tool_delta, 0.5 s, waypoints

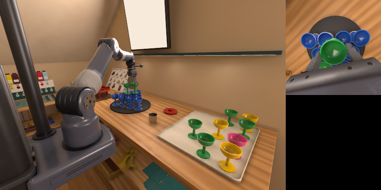R -73 240 1097, 17 98 5, 30 -1 -96, 71. Base. Camera 445, -1 30 95, 100 2 0

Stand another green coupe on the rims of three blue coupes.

R494498514501500500514 B501499499
